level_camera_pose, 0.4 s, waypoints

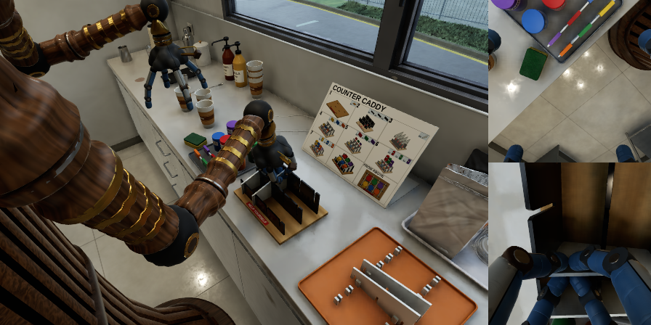R 60 684 717, 21 97 14, -96 17 24, 11, tips 0 -16 178, 14 -2 177, -2 15 178, -15 1 178. L -287 459 945, 0 100 0, 54 0 -84, 195, tips 0 110 179, 110 0 179, 0 -110 179, -110 0 179. Base. Camera 1641, -6 65 76, 100 9 0
R515671429521597514404517524011t500500500i500500500m500500500r500500500 L428615486500600500554500416195t500500500i500500500m500500500r500500500 B500500500

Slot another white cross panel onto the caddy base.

R518663424522597512406517531026t500492501i507502502m501508501r492498500
